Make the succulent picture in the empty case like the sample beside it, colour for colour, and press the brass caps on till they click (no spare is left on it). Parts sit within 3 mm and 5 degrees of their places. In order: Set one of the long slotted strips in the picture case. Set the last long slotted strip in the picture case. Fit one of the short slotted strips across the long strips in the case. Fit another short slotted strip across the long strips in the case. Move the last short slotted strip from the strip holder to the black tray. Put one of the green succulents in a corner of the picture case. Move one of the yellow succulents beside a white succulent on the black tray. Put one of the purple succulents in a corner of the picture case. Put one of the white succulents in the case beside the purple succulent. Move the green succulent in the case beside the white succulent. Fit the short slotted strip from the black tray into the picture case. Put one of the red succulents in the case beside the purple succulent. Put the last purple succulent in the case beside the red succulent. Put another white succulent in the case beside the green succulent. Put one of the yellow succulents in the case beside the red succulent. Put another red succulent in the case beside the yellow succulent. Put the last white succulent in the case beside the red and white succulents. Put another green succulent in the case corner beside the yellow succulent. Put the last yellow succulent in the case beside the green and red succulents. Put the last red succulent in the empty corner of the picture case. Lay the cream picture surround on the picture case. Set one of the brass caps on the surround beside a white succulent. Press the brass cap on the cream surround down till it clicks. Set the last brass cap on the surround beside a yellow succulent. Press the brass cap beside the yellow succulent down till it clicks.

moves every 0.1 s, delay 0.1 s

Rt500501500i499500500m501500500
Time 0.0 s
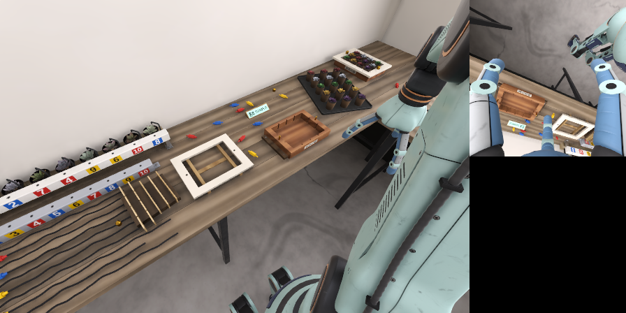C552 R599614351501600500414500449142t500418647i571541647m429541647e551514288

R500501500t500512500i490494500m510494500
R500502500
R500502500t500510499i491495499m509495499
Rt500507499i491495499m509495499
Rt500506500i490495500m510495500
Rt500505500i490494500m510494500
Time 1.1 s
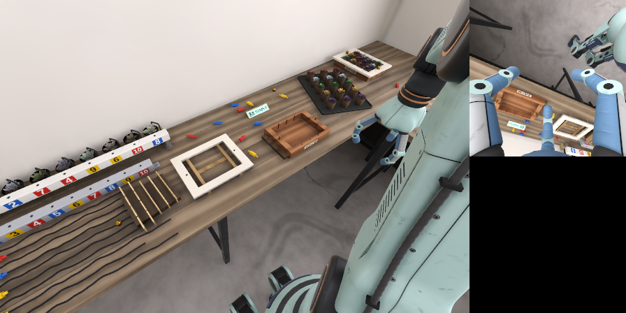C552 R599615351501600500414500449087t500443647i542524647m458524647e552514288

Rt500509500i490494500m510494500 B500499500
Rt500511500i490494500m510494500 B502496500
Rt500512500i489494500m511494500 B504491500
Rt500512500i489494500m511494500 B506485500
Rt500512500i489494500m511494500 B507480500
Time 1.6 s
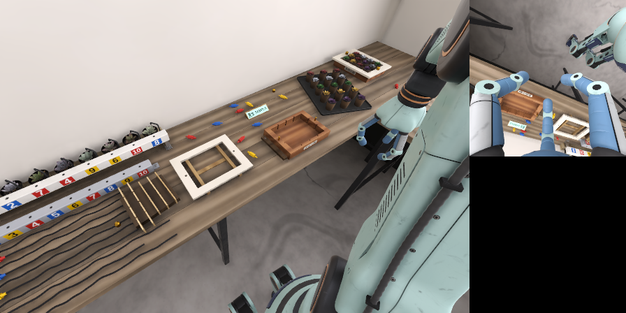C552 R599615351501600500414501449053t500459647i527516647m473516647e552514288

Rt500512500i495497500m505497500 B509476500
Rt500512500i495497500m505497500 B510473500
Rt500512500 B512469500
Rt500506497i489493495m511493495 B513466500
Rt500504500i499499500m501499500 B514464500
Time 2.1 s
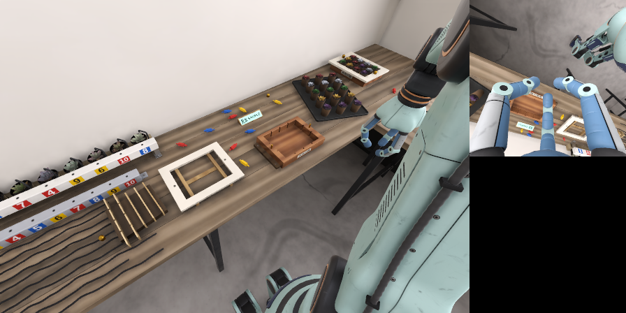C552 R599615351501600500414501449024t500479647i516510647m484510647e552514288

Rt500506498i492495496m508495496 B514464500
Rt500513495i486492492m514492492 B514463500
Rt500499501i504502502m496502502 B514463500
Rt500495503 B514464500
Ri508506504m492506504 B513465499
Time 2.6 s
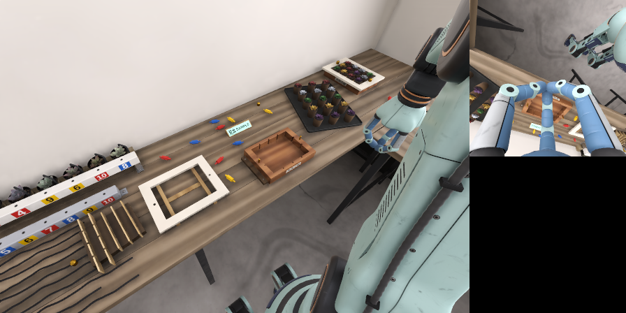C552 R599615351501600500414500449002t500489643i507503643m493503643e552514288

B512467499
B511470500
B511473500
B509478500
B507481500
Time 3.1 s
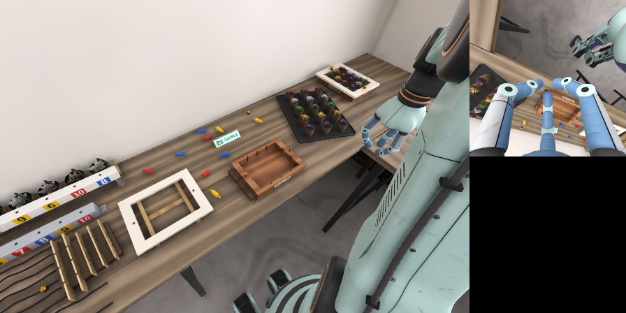C552 R599615350500600500414500449019t500483647i515509647m485509647e551514288

B505486500
B504491500
B502496500
hold
hold
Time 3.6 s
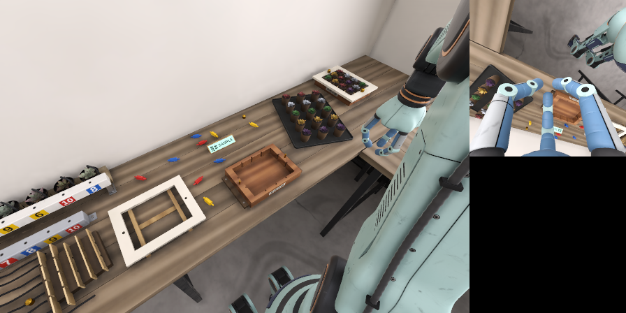C552 R599615350501600500414500449019t500483647i515509647m485509647e551514287

hold
hold
R492501498
R482502494
R469503489500499500500
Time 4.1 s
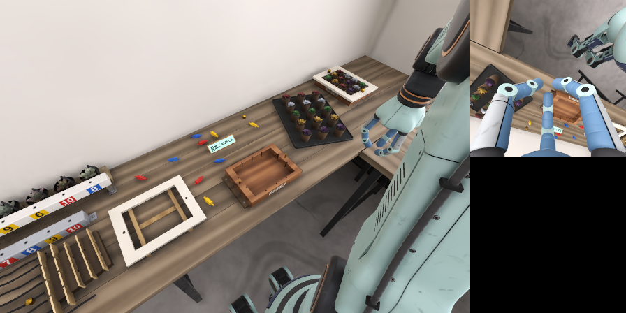C552 R598615350501600500414500449019t500483647i515509647m485509647e551514287

R458504485
R446506481500499500500
R438507479
R436507478500499501500
R436507477499498501500
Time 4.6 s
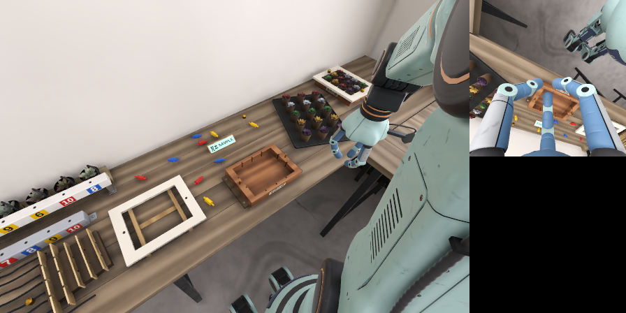C552 R574618342502600500415501447019t500483647i515509647m485509647e541510274

R437506478
R436506478500499501500
R436507478500499502500
R435507478499498502500
R436507479
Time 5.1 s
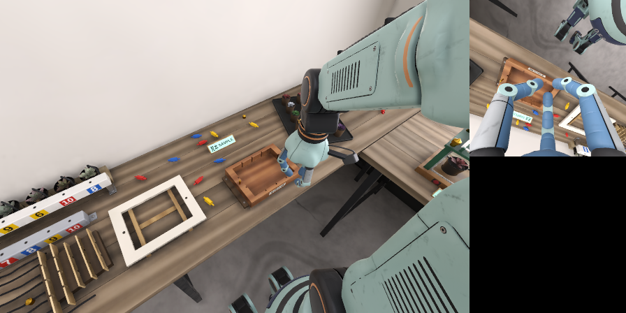C552 R539622330502600501416502445019t500483647i515509647m485509647e541509258

R436507478499499501500
R436506478
R435506479500499502500
R435507479499498502500
R434507479499498501500
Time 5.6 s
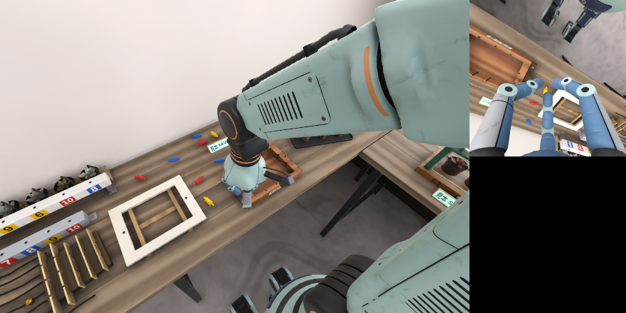C552 R504625319502600501418502443019t500483647i515509647m485509647e545509263

R434507479
R433507478499499501500
R433507478499499502500
R434507479500498502500
R433507479
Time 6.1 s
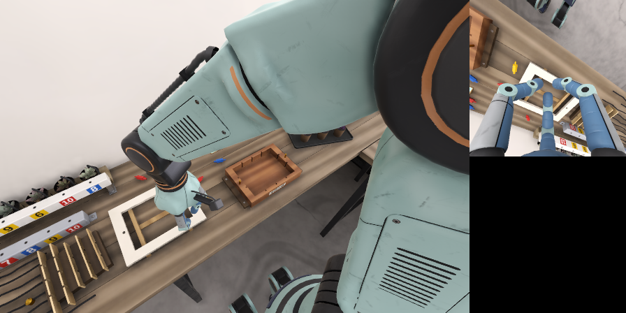C552 R469629307501600500419501441019t500483647i515509647m485509647e530512276

R433507479499499501500
R434507479499499501500
R434507479499498501500
R433507479
R433507479500499501500
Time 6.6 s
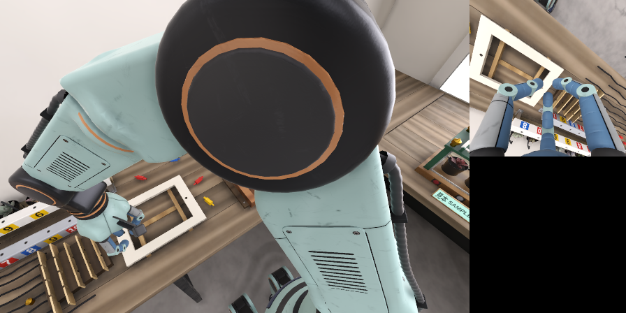C552 R434632295501600500421501439019t500483647i515509647m485509647e505522279

R433508479500499501500
R434508479500498501500
R433508479
R437510480500499501500
R451520484
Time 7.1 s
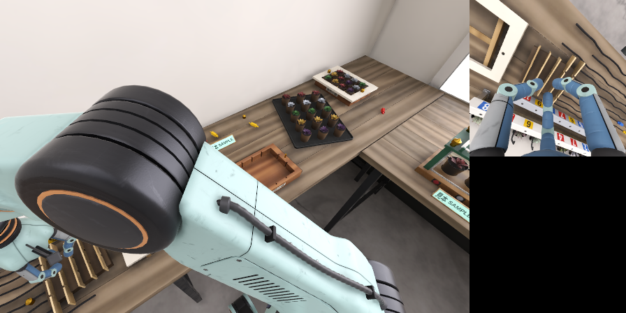C552 R398636284501600500423501437019t500483647i515509647m485509647e479541276

R470530491500499501500
R486530497
R495523500
R499512501
hold
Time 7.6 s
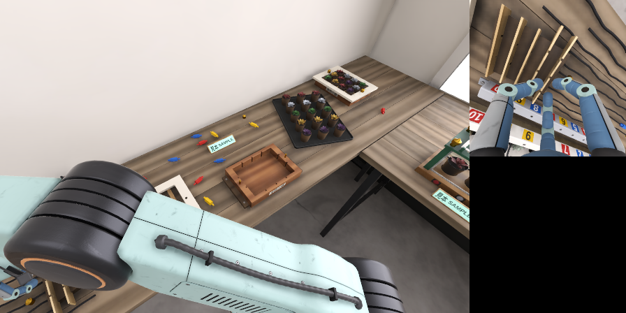C552 R384648279501600500423501436019t500483647i515509647m485509647e466558273

hold
hold
R500500500
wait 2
R499505498
R498510496
R497517495
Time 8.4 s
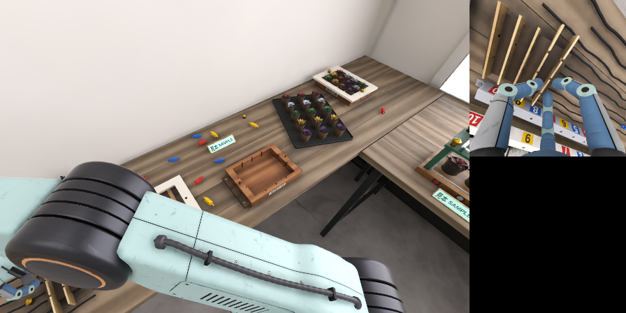C552 R383650279500600500423500436019t500483647i515509647m485509647e466559273

R497521496
R499518498
R499513500
R500507500
hold
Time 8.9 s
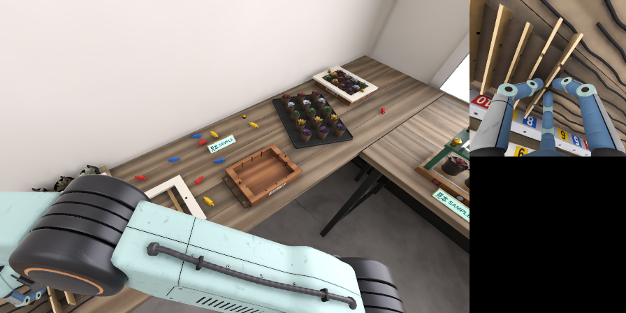C552 R382659277500600500423500436019t500483647i515509647m485509647e463564272

hold
hold
Rt500505500i496497500m504497500
hold
Rt500505500i495497500m505497500
Rt500505500i495497500m505497500
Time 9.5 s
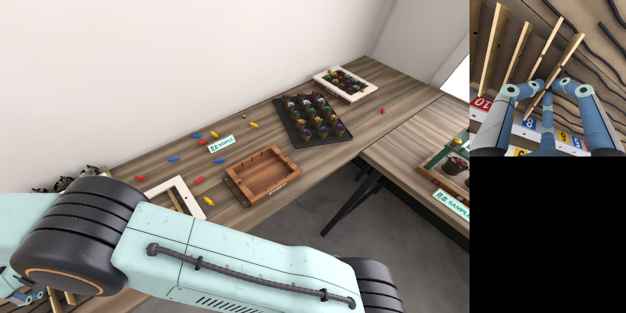C552 R382659277500600500423500436012t500486647i513507647m487507647e463564272

Rt500505500i495497500m505497500
Rt500500499i495497499m501499499
Rt500502499m502498499
Rt500512494i489493492m512492492
Rt500521489i480487485m522487485
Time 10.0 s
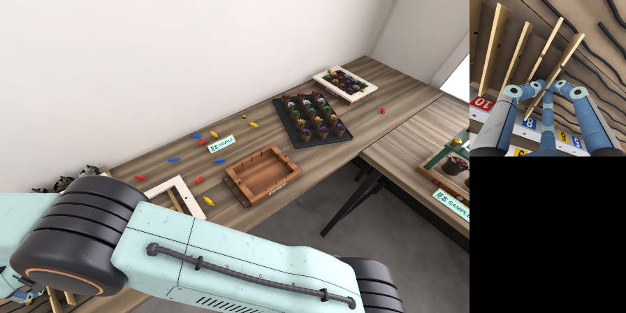C552 R382659277500600500423500436005t500488647i507505647m491505647e463564272

Rt500526484i475483478m527483478
R500498500
R500492500t500524485m526484478
R500482500t500523485i475484478
R500469500m525484478
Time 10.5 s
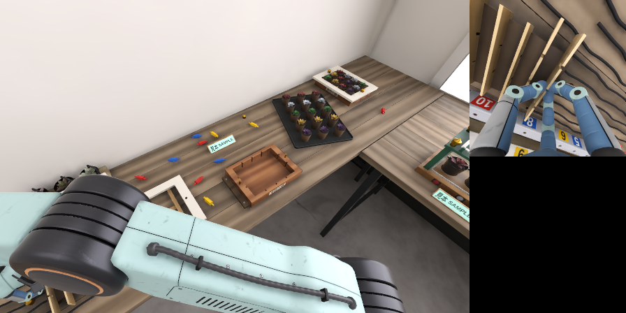C552 R383658277500600500423500436000t500491647i505504646m495505645e464563272

R502459501
R511462507500503500500
R522473514500508500500
R534485522500512500500
R543495527500514499500
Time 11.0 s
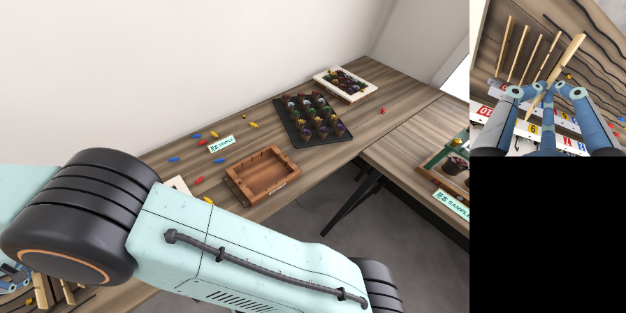C552 R387640280500600500420500440000t500491646i505505646m495505645e471551273

R547499529500516499500
R547500530499517499500
R547500530500516499500
R547500529500516499500
R547500528500516499500
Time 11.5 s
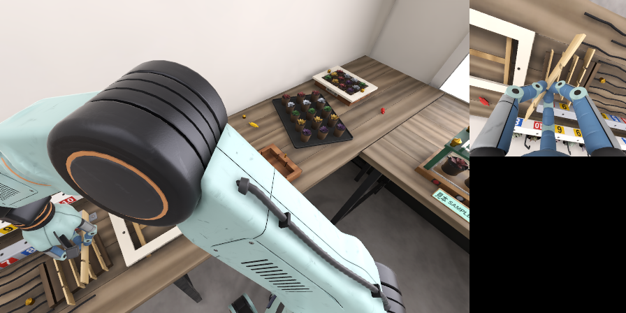C552 R412639296500600500406500466000t500491646i505505646m495505645e487534281

R547500530500516499500
R546500530500516499500
R547500530500516499500
R547500529500516499500
R547500529500516498500
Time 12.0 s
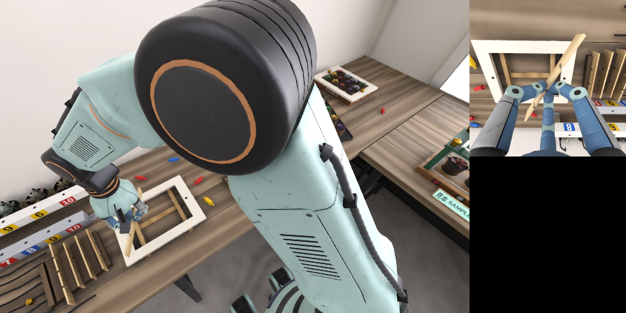C552 R437639312500600499400500495000t500491646i505505646m495505645e503525286

R546500529500516498500
R546500529500516499500
R546500529500516499500
R546500530500516499500
R546500530501516499500
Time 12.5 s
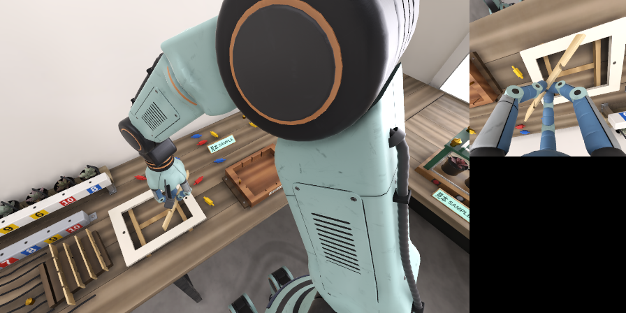C552 R463639328501600498403501525000t500491646i505505646m495505645e516520289

R546500529501516499500
R547500530500516499500
R547500530500516499500
R546500530500516499500
R546500530500516499500
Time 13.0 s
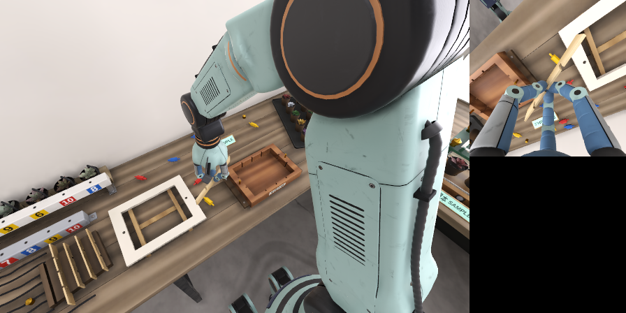C552 R488639344501600498415502553000t500491646i505505646m495505645e525518291

R546500530501516498500
R546500530501517498500
R543500528500516499500
R539502525500515499500
R530512520500511499500
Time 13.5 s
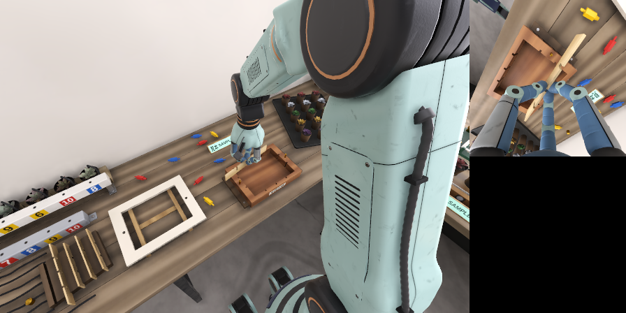C552 R513639359501600497435503576000t500491646i505505646m495505645e531519297

R521522514501506499500
R511524507
R504520502
R500511500
hold
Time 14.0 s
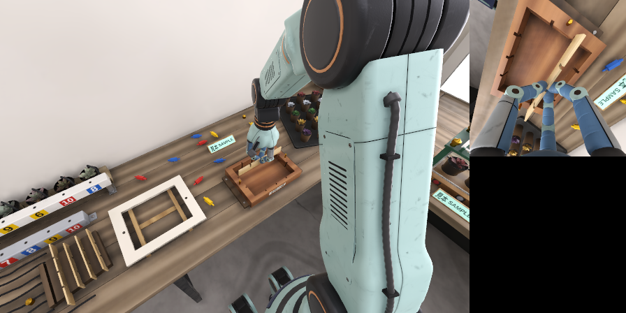C552 R523649366501600497444503583000t500491646i505505646m495505645e533524306

hold
hold
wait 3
R501502501500501500500
R501505502
R500506502
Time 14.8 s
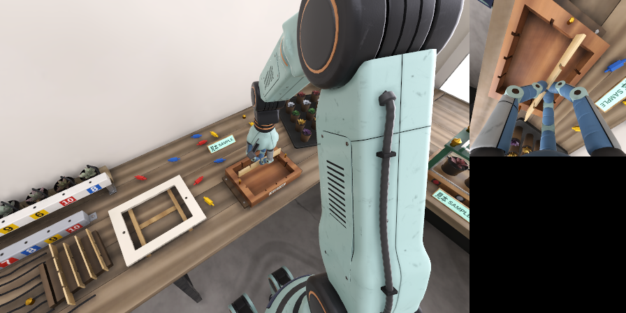C552 R524650366501600497444503583000t500491646i505505646m495505645e532524307

R500505502
R500504501501501500500
R501504500
R500505500
R500505500
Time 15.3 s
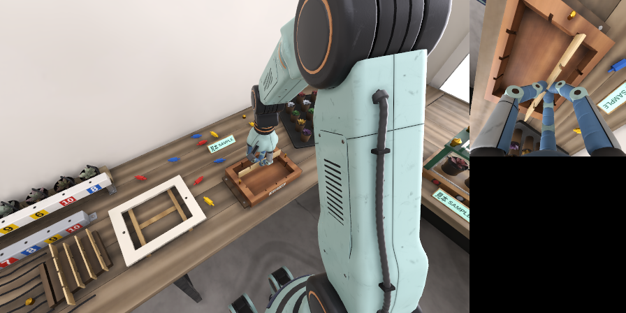C552 R524653367501600498445502584000t500491646i505505646m495505645e532526309

R500505500
R500504500
R500503500
R500502501
hold
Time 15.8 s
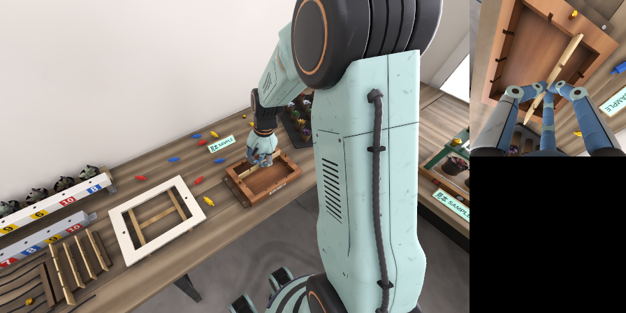C552 R524655367502600498445502584000t500491646i505505646m495505645e532527310

hold
hold
R501495500
R501491500
R500489500
R500490500
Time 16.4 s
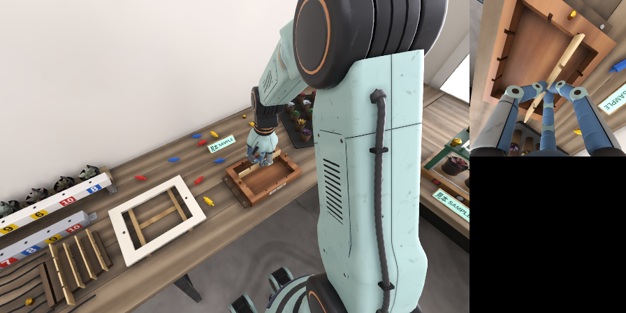C552 R524653367501600498445502584000t500491646i505505646m495505645e532526309

R500494500
hold
hold
hold
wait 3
R500501500499500501500
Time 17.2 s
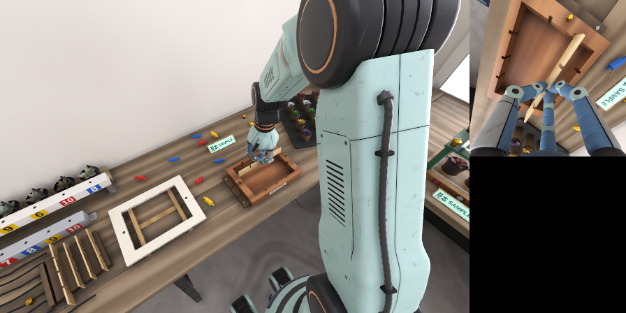C552 R524650367501600498445502584000t500491646i505505646m495505645e532525307

R500502500499499502500
R501502500499499503500
R501502500499500503500
R500503500
R500504500
